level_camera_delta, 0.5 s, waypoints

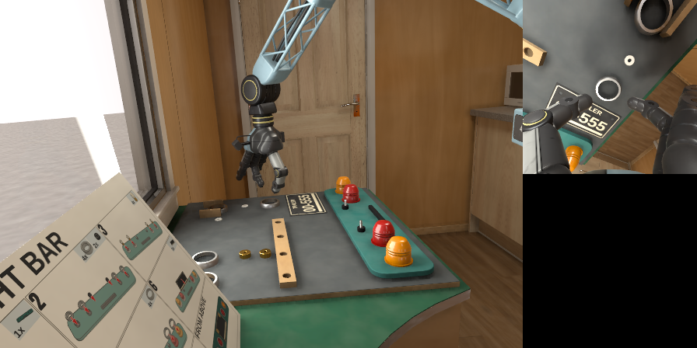R -8 311 1019, -1 100 0, -52 -1 86, 58, tips 0 -41 165, 30 122 159, 0 40 168, -30 125 157. Base. Camera 381, -2 26 97, 100 9 0

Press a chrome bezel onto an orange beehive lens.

R502525500500499500499t500500500i500504496m500499500r500499500 B500500500
